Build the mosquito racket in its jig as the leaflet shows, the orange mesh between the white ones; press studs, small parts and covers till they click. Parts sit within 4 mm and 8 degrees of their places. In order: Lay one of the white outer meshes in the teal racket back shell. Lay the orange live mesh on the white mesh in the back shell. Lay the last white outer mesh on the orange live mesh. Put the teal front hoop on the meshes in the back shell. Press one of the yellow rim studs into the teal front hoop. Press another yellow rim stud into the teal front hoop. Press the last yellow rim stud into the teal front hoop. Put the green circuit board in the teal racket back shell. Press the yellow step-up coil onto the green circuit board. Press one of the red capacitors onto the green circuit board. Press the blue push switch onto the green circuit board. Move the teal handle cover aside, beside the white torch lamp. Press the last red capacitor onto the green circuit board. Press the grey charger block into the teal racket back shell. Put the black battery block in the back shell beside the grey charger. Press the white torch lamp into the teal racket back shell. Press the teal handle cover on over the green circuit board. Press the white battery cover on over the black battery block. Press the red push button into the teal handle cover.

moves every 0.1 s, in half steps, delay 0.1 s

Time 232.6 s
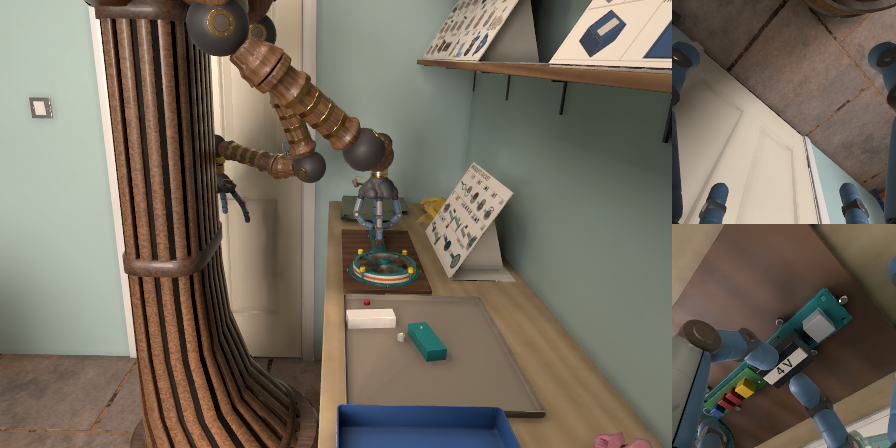C518 R538635670500600491600500498023t500479663i624500673m500522663r372500672e518551574 L390647729500600500499500400195t500610679i610500679m500390679r390500679e480584678

hold
R498496496
R499496494
hold
hold
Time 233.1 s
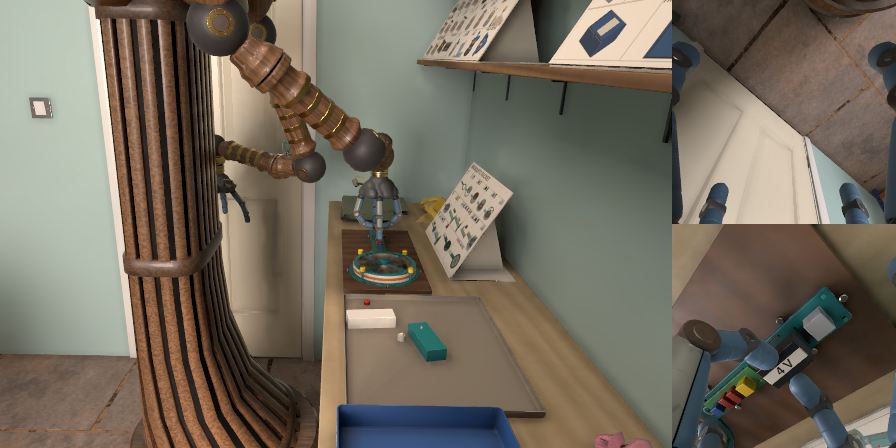C518 R538635669500600491600500498023t500479663i624500673m500522663r372500672e518551574 L390647729500600500499500400195t500610679i610500679m500390679r390500679e480584678

hold
R498500498500498500500
R498502496500496500500i501500500m500496498
R498504496500496500500i502500499r493500495
R498506498i503500499
R498504500i503500498r492500494
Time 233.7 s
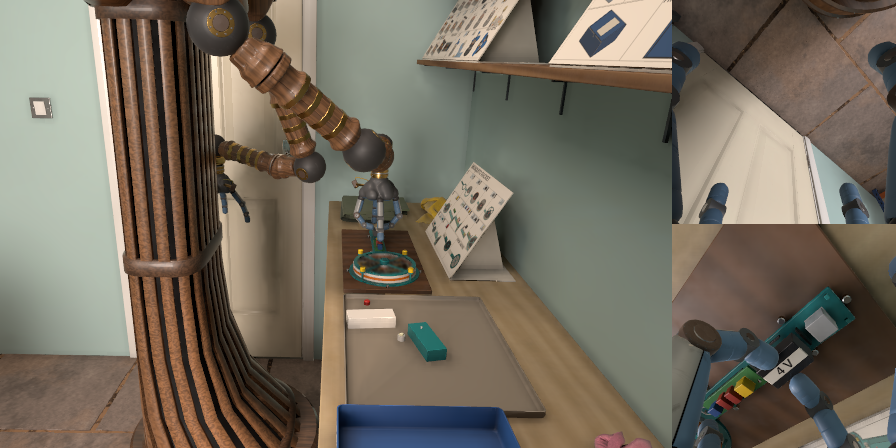C518 R538636669500600491600500501023t500479663i625500672m500522663r371500671e518551574 L390647729500600500499500400195t500610679i610500679m500390679r390500679e480584678

R498502504i503500498
R498502504t500502498i503500498
R498504500r494500495
R498506498i502500499r493500495
R498504498i502500499
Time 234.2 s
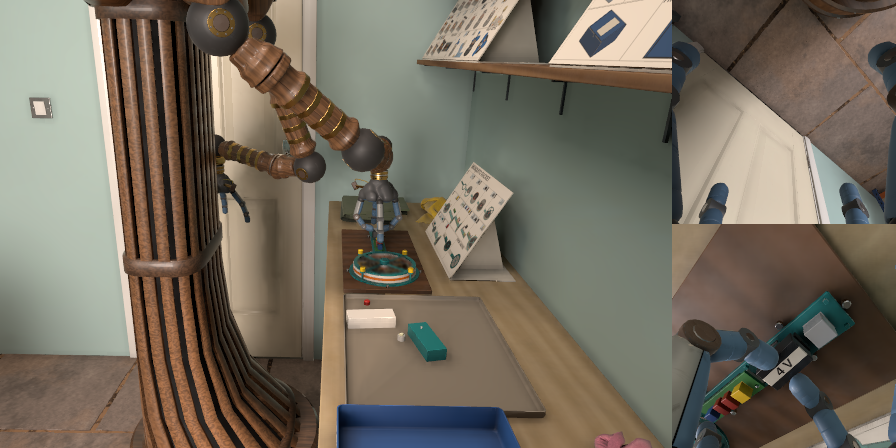C518 R538638670500600491600500501023t500479663i629500670m499522663r369500670e518551575 L390647729500600500499500400195t500610679i610500679m500390679r390500679e480584678

R498502498t500502499
R498502496
hold
hold
hold
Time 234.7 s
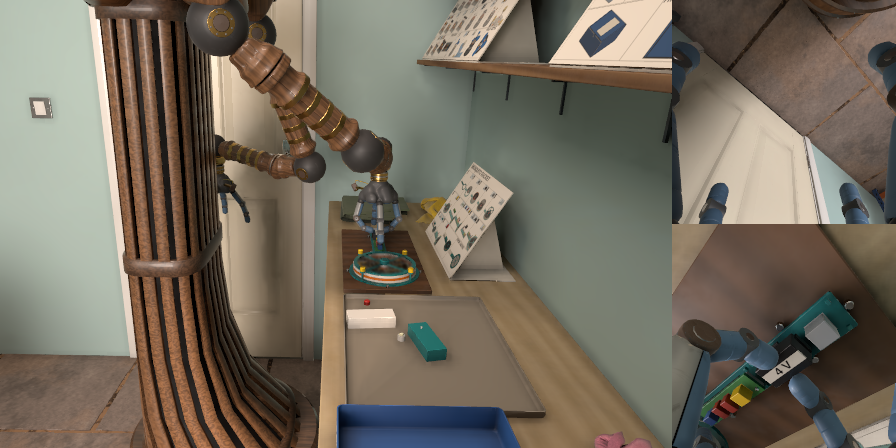C518 R538639670500600491600500501024t500478663i631500669m499522663r363500665e517552575 L390647729500600500499500400195t500610679i610500679m500390679r390500679e480584678

Rt500501499m500498499
Rt500500499m499500500
Rt500499500m500501500
Rt500498500m500502500
Rt500497500i501500499m500503500
Rt500496500i508500495m501504500r496500496
Ri511500492r494500495
Rt500498500i511500492r495500496
R498490496i506500495r492500493
R498472496r495500495
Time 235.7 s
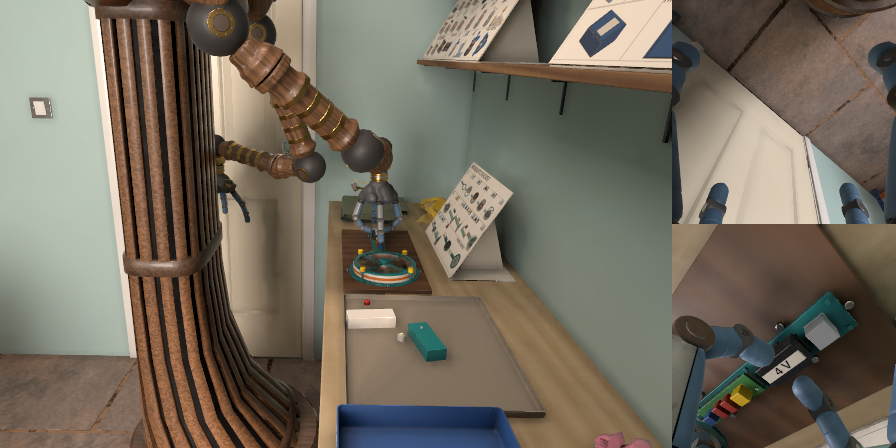C518 R538639669500600491600500501032t500474663i641500662m500526663r359500662e517552575 L390647729500600500499500400195t500610679i610500679m500390679r390500679e480584678

R498458482500496500500i504500496r496500496
R497450451500486500500r496500496e522496448
R499460421502478500500t500506500i502500498m500494500r496500496e524506416
R499480401502474502500t500511500m500489500e516516399
R498496391500470502500t500512500m500488500r496500496e506520394
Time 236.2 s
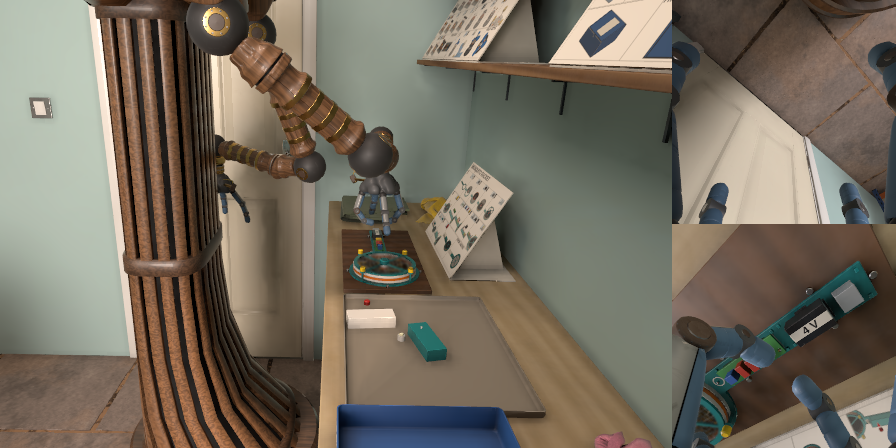C518 R539628658502600493599499513027t500477663i642500661m500524663r359500662e522552562 L390648729500600500499500400195t500610679i610500679m500390679r390500679e480584678

R501500389500470502500t500501499m500497498e500514393
R499500389500470502500t500503498i501500499m500494496r497500497e496510393
R499500389500470502500t500501500i503500497m500499500r495500495e494504393
R499502387500472502500t500504499i502500498m500496499r496500496e492498394
R501500387500472504500t500505498i499500501m500494497r499500499e490492396
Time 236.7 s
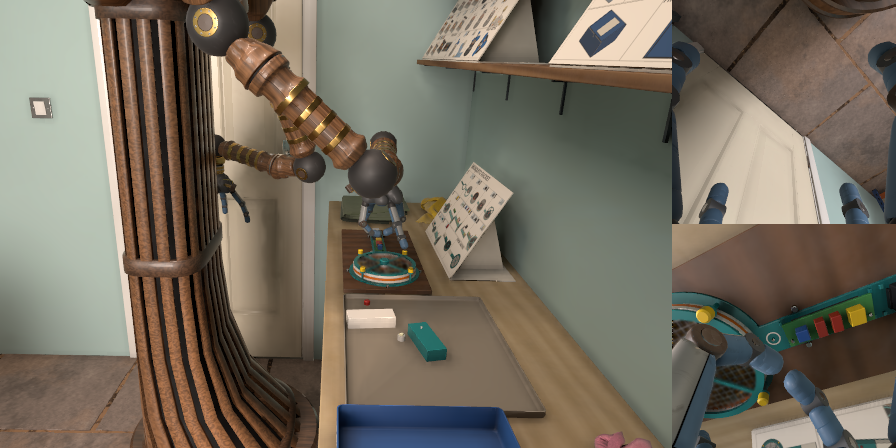C518 R539628628503600496592498540009t500485662i642500661m500514662r360500663e521557531 L390647729500600500499500400195t500610679i610500679m500390679r390500679e479584678

R501500387500470504500t500506496i495500504m500491494r503500502e487486398
R501500387498470504500t500499501i504500496m500502501r493500494e487478398
R501500389500470502500t500499501i504500496m500500501r492500494e483472399
R499500389500470504500t500498503i507500494m500504504r490500491e479468399
R499500389500472504500t500501500i502500498m500499500r496500496e477462401
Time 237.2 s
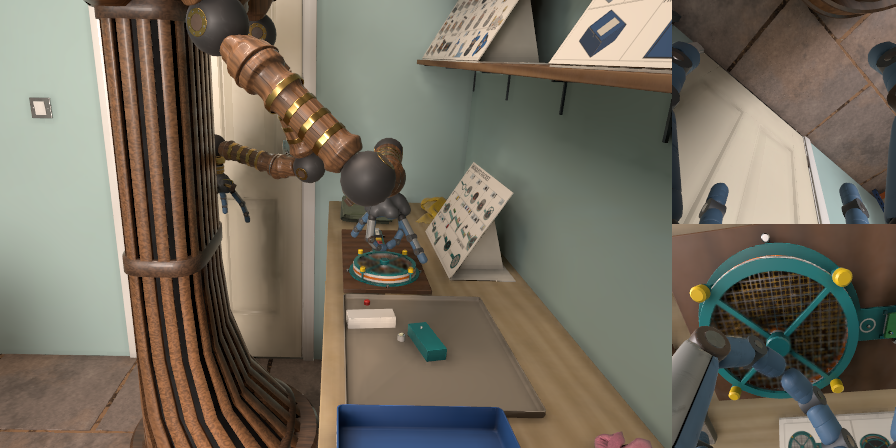C518 R540628598503600498577499564003t500488661i643500660m500511660r358500661e516552500 L390647729500600500499500400195t500610679i610500679m500390679r390500679e479584678

R501500389500472504500t500503498i494500505m500496497r504500503e475458403
R501500389500470504500t500499501i500500499m500502502r498500499e472454406
R501500389500470502500t500499502m500502503e468450410
R501498389500472502500e466446414
R500498391500472504500i503500498m500501501e465444420
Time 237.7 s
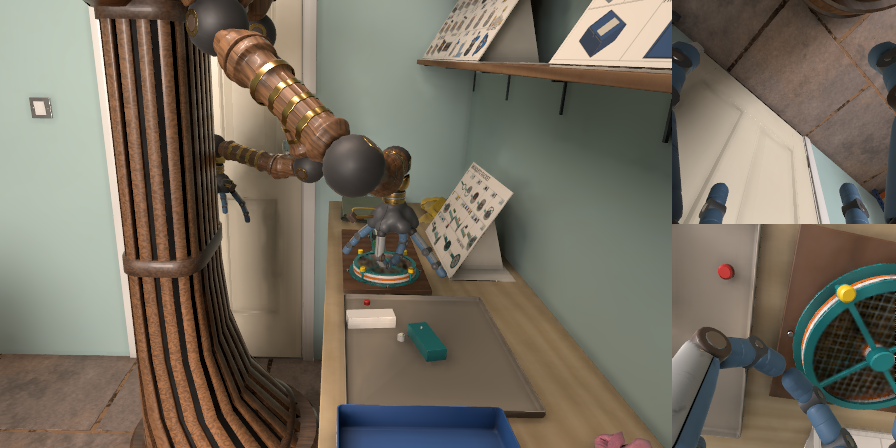C518 R540628568502600500555499583004t500488663i644500658m500512662r354500658e508540473 L390647728500600500499500400195t500610679i610500679m500390679r390500679e479584678

R500500391500472504500i501500500e462442425
R500500391500472504500e460440431
R500498391502472504500e459440437
R502498392502470502500e458438441
R500498393500470502500
